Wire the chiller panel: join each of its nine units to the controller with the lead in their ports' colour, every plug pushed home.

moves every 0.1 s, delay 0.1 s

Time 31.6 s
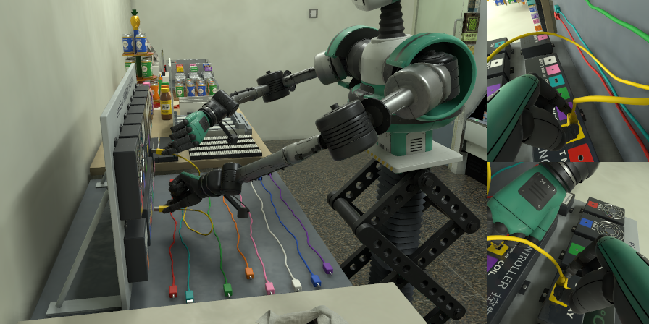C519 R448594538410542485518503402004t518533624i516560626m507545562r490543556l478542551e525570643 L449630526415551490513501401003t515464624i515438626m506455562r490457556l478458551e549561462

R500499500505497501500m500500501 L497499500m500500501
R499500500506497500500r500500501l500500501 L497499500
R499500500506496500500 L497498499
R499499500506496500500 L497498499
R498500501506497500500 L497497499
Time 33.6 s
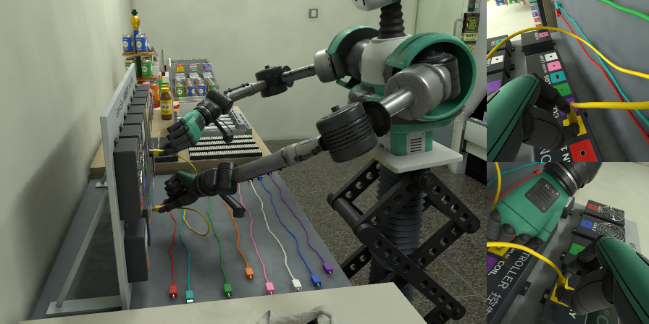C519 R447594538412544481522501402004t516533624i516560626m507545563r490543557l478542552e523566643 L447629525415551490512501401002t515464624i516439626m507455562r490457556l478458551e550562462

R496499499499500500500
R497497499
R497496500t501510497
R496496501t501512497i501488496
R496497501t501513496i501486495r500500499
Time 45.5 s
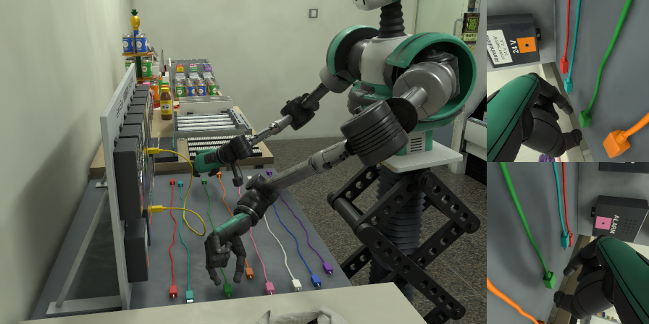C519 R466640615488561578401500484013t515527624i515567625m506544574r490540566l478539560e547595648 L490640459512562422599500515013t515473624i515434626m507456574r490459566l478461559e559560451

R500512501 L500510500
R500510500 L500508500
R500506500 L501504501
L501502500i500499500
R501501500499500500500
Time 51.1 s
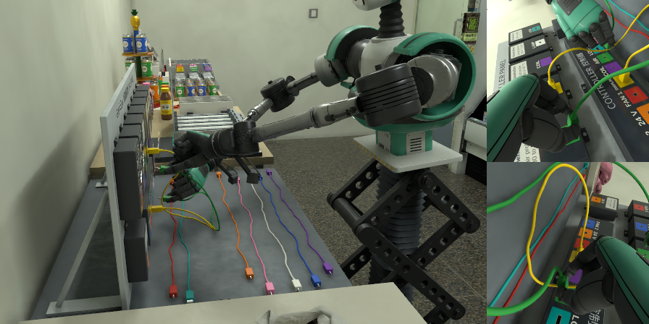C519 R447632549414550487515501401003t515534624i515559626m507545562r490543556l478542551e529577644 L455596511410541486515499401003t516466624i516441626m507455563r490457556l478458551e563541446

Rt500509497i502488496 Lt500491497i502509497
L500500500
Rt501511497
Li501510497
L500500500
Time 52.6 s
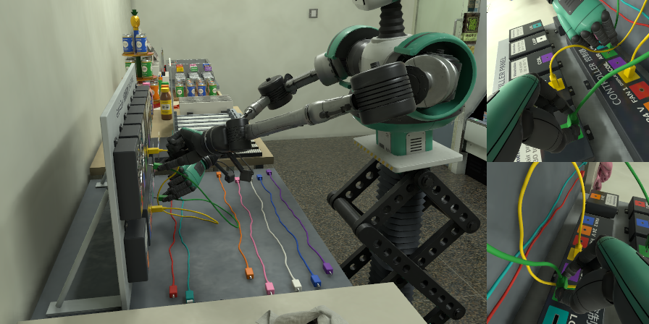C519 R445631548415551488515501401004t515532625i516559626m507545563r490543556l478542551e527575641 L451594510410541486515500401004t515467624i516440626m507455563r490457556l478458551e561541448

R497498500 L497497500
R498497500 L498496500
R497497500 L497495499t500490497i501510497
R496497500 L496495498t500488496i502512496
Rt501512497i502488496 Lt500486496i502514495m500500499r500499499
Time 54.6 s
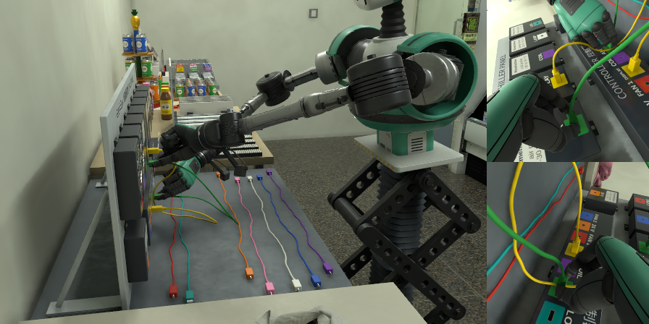C519 R441629547415551487516501401002t516535624i516559626m506545563r490543556l478542551e524571639 L448592510410542487514498401002t517465624i516440626m507455563r490457556l478458551e559538450

hold
R490501502
hold
hold
R489501501 L488501495
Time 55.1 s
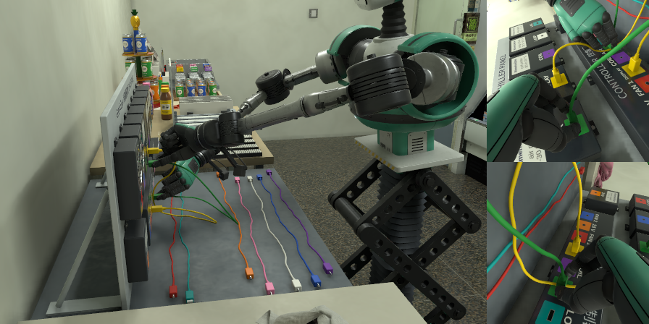C519 R441629547415551487516502401002t517535624i516559626m506545563r490543556l478542551e523570638 L448592510410542487513498401002t517464624i516440626m507455562r490457556l478458551e558538450

R489502501t503535483i507464480m501500499 L487502494499499501500t500468485i506534482l500500499
R489504501 L487503494t502468485
R489505502 L488504494
hold
R488503502 L487503495
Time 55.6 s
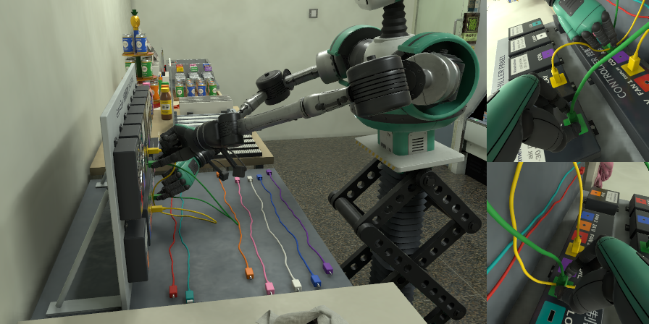C519 R441629547415551487516502401002t517535624i516558626m507545562r490543556l478542551e523570638 L448592509410542487513498401002t518464624i516440626m507455562r490457556l478458550e558539450

R488501502 L487500495
R488498502 L487498494
hold
hold
R489502501 L488501495
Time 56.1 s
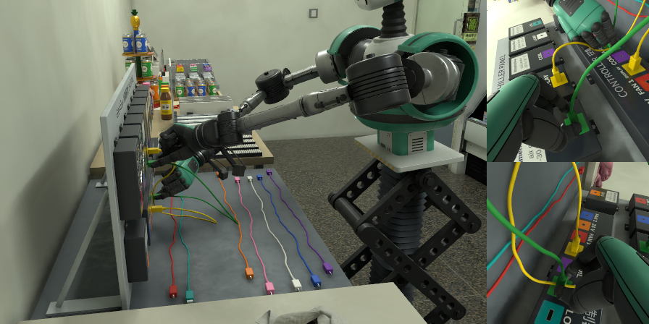C519 R441629547415551487516502401002t518535624i516558626m507545562r490543556l478542551e523570638 L447592509410542487513498401002t519464624i517440626m507455562r490457556l478458550e558538450

R489503501 L488503495
R489503502
hold
hold
R487504502501500500500 L487502493t501468484
R486504503t502536482i508463479 L486502493t501467484i507535481
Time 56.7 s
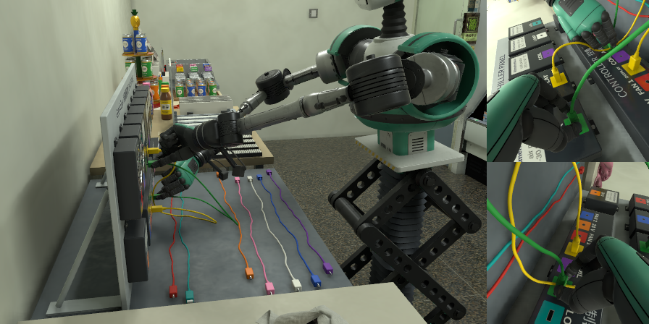C519 R441629547415551487516502401002t519534624i516558626m507545562r490543556l478542551e523570638 L447592509410542487513498401002t519464624i516441626m507455562r490457556l478458550e558538450

R486505503 L486503493499499500500
R486506503 L487505494
R487506503 L489504494
R487505502
R487503502 L489501494
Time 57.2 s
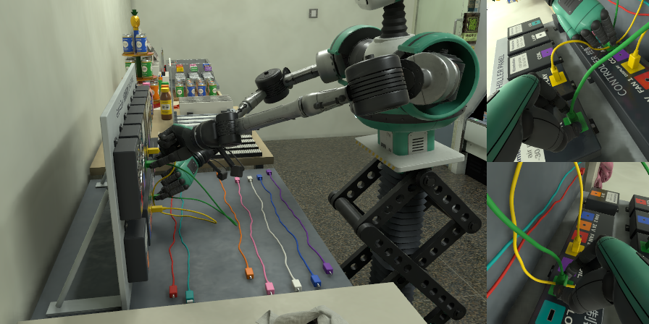C519 R440629547415551486517502402002t519535624i516558626m507545562r490543556l478542551e522569637 L447592509410542487513497401001t519464624i516440626m507455562r490457556l478458550e557538451

R487501503 L488499494
R487501503
hold
R487505502 L489502494
R487507502 L489505494
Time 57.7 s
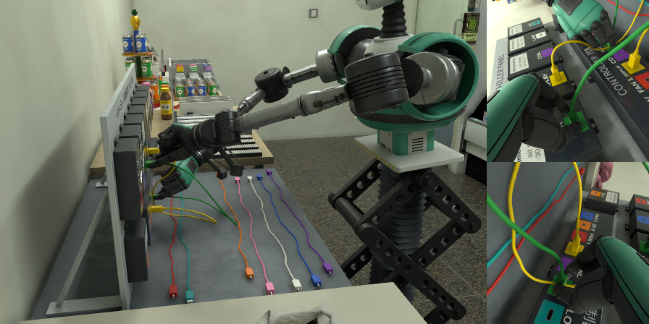C519 R440629547415551486517502402002t521535624i516558626m507545562r490543556l478542551e522568637 L446592509410542488512497401001t520464624i516441626m507455562r490457556l478458550e557537451

hold
L488504494
R487504503 L488501494
R487501503 L488499494
hold
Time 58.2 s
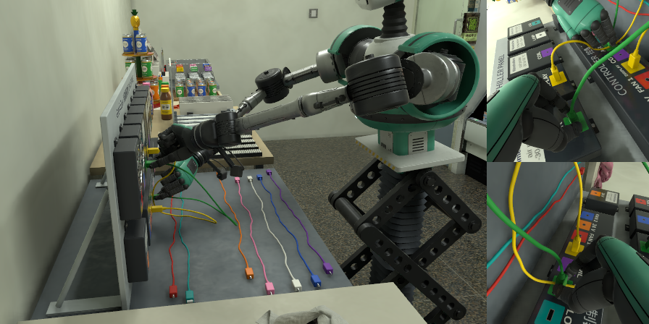C519 R440629547415551486517502402002t521535624i516558626m507545562r490543556l478542551e522569637 L446592509410542487512497401001t520464624i516441626m507455562r490457556l478458550e557538451

hold
R488504502 L489501494
R488505502 L489503494
hold
hold
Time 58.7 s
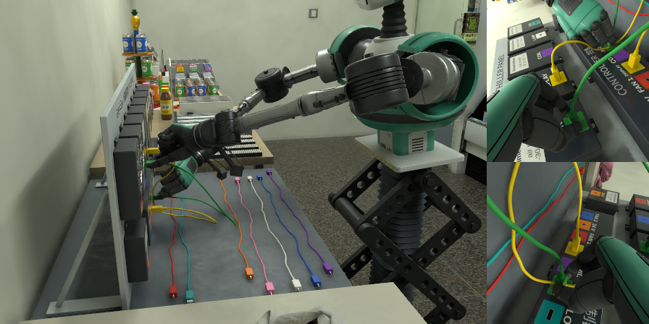C519 R440629547415551486517502402002t521535624i516558626m507545562r490543556l478542551e522569637 L446592509410542487512497401001t520464624i516441626m507455562r490457556l478458550e557538451

R492504502i508463480
R495504502t497526489i505473487m500500502r500499502l500499501
R496504502t495508497i502492496m499498507r500499504l501498505
R498503501t494494500i499506499m499499507r500498508l501497506
R503503501t495492500i499507499m499499508l501499506
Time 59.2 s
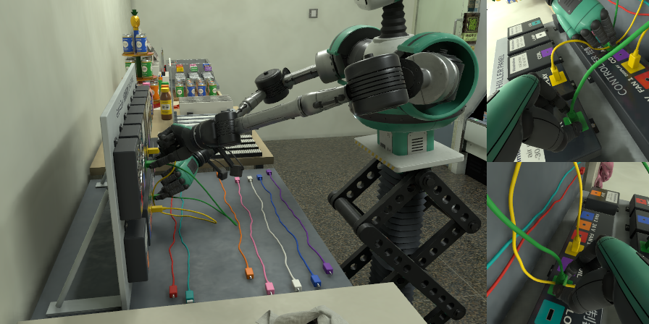C519 R440629547415551487517503401002t520535624i516560626m507545565r490542558l478540552e523569638 L446592509410542488512497401001t520464624i516441626m507455562r490457556l478458550e557538451

R509503501t496492500i499507499m500500505r500499505l500500504
R513503502500500500500i499504500m500499504l500500503 L489502494
R513503502t500499500i500501500m500500502r500500502
R507503501
hold
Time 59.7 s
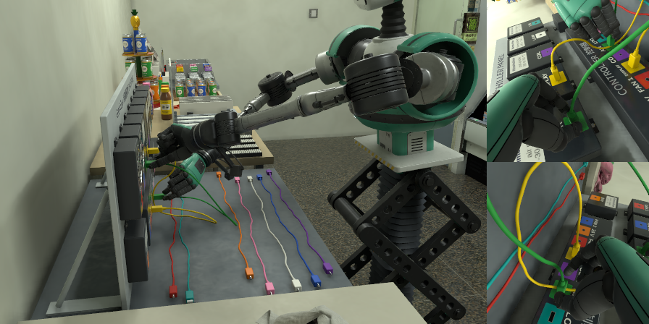C519 R446629549414550487516503401014t514526624i515567625m506543574r490540566l479539559e526573642 L446592509410542487512497401001t520464624i516441625m507455562r490457556l478458550e557538451

hold
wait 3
R497503499
R496504499
R496504499
hold
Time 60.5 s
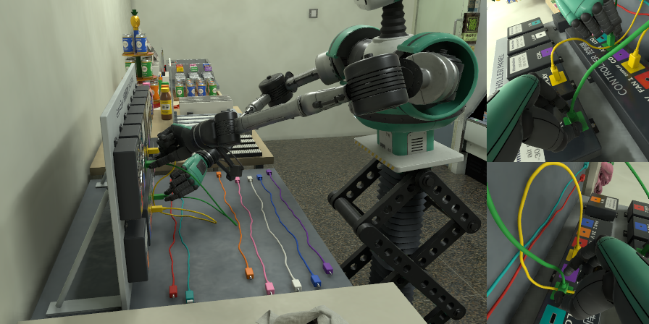C519 R446630548414550487516503401013t515527624i515567625m506543574r490540566l479539560e526573643 L446592509410542487512497401001t520464624i516441625m507455562r490457556l478458550e557538451

hold
Ri500501500
R497503498t500504500i500497500
hold
Rt500504500
R498502499t500503500i500497500
Rt500503500i500497500
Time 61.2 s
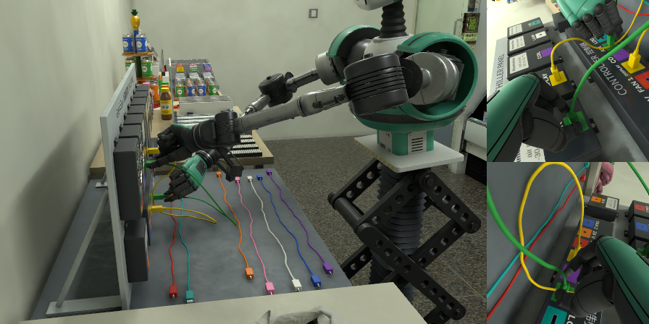C519 R446630548414550487516503401008t515531624i516565625m506543574r490540566l479539560e526574642 L446592509410542488512497401001t520464624i516441625m507455562r490457556l478458550e557538451

R497501499t500503500i500497500
R495501499t500503500i500496500
R494502499t500503500
R494502499t500503500i500496500
Rt499504500i500496500
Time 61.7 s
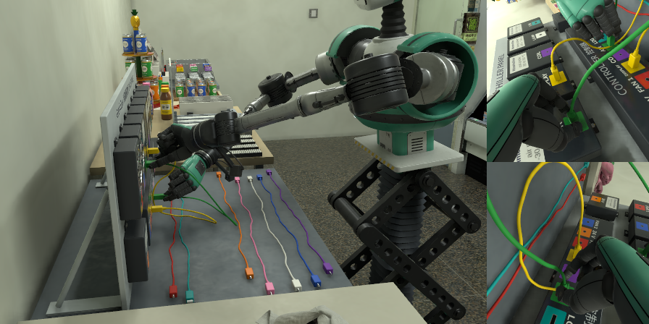C519 R445630548415550487516503401002t515535624i516560625m506543574r490540566l479539560e526573641 L446592509410542487512497401001t520464624i516441625m507455562r490457556l478458550e557538451

Rt499504500i500496500
R495502500t499505500i500501500
Rt499503499i500497499
Rt500507497i502492497m500500498r500500498l500501499
R495501500m500500497r500500497l501500498
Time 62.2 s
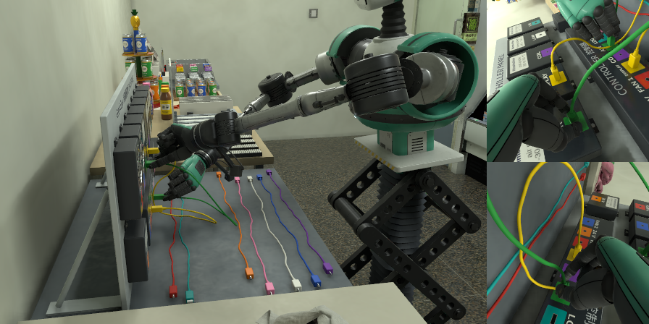C519 R445630548415550487516503401000t516537625i516559626m506544574r490540566l479539560e526573641 L446592509410542487512497401001t520464624i516441625m507455562r490457556l478458550e557538451

R495500500t499508498i501492498m500500497l501500497
R493500500t500509498i501493498m500500497r500500497l501500497
R491500500t500510497i501492497m500500497r500500497
R488500501t500511496i501490497m500500497r500500497l500500498
R486500501t499513495i501489496m500500497r500500497l500500498
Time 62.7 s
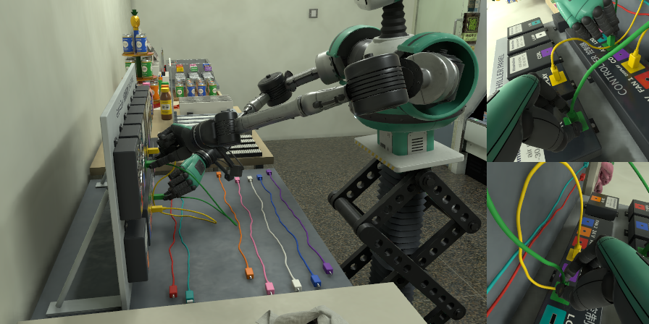C519 R445630548415551487517503401000t517538624i517555625m506544570r490540562l479539556e525572641 L446592509410542487512497401001t520464624i516441626m507455562r490457556l478458550e557538451

R484500501
R483500501t500515495i502488495m500500497r500501497l500501498
hold
R483500502m500500497l500501498
Rm500501498r499501498
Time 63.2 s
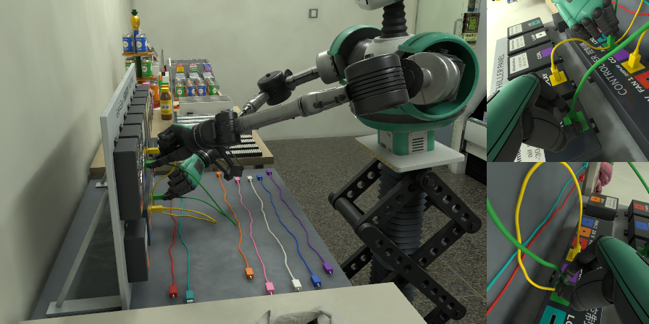C519 R445630548415551486517502402000t519539624i518553624m506544565r491541558l479540553e525571640 L446592509410542487512497401001t520464624i516441626m507455562r490457556l478458550e557538451

hold
Rm500501499r499501499l500501499
R482500502
R481500502
R481501502
R481503502
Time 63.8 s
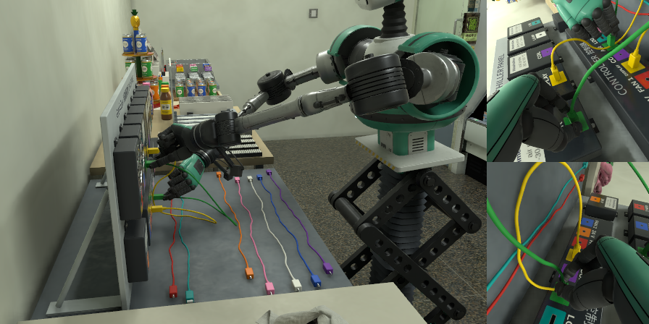C519 R445630548415551486518502402000t519539624i518553624m506545563r490542556l478541551e524571640 L446592509410542487513497401001t520464624i516441626m507455562r490457556l478458550e557538451

hold
R481501503
R480499503
R480497503
hold
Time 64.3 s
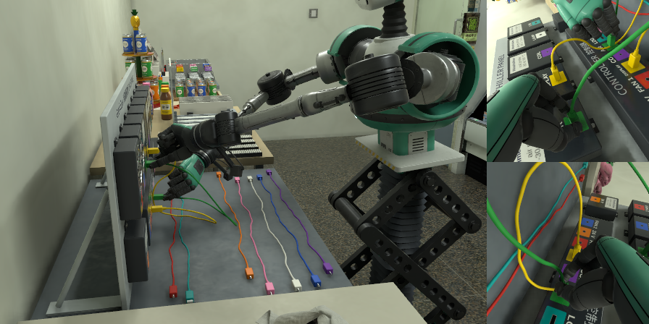C519 R445630547415551486518502402000t519539624i518553624m506545563r490542556l478541551e524571640 L446592509410542487512497401001t520464624i516441626m507455562r490457556l478458550e557538451

hold
R480499502
R480500502
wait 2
R479500503
R478500503
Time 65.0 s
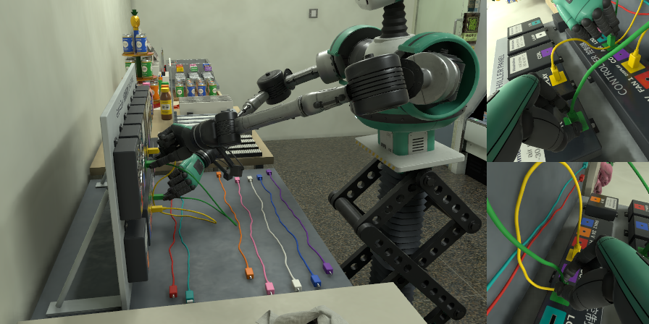C519 R445630547415552486518502402000t519539624i518553624m506545563r490542556l478541551e524571640 L446592509410542487512497401001t520464624i516441626m507455562r490457556l478458550e557538451

R477501503
R477502503
hold
hold
R477498504
R477496504
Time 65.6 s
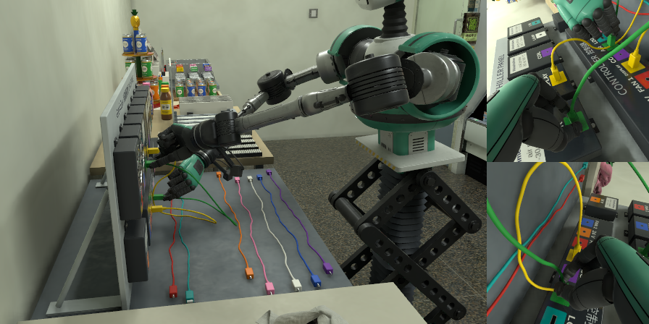C519 R445630547415551486518502402000t520539624i518553624m506545563r490542556l478541551e524571640 L446592509410542487513497401001t520464624i516441626m507455562r490457556l478458550e557538451

hold
hold
R477499503
R477500503
hold
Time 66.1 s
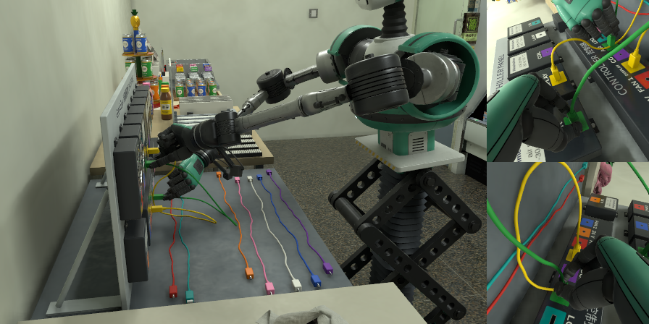C519 R445630547416552486518502402000t520539624i518553624m506545563r490542556l478541551e524570640 L446592509410542487513497401001t520464624i516441626m507455562r490457556l478458550e557538451

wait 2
R477500504
R475499504
R474499504
R474501504
R474502504
hold
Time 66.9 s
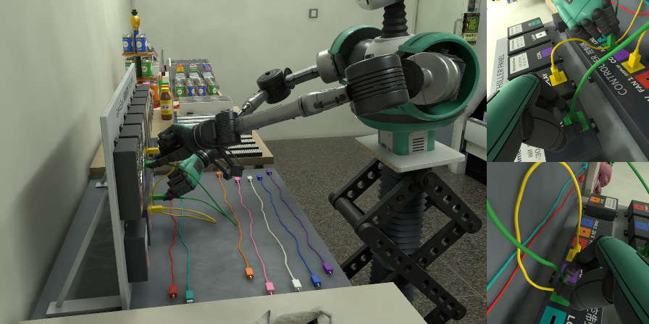C519 R445630547416552485518502402000t520539624i518553624m506545563r490542556l478541551e524570640 L446592509410542487513497401001t520464624i516440626m507455562r490457556l478458550e557538451

R474501505
R474498505
R474496504
hold
hold
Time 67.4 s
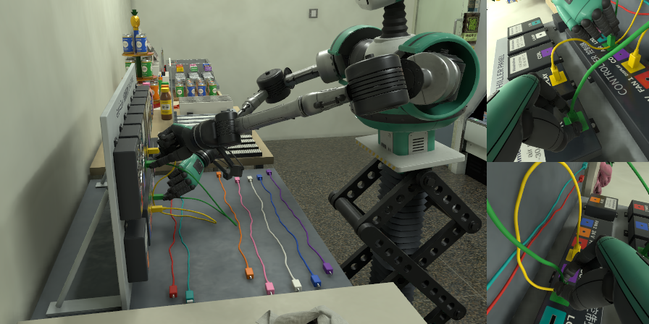C519 R445630547416552485518502402000t520539624i518553624m506545563r490542556l478541551e524570640 L446592509410542487512497401001t520464624i516441626m507455562r490457556l478458550e557538451

R474498504
R474500504
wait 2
R473499505
hold
R473501505
R473502505
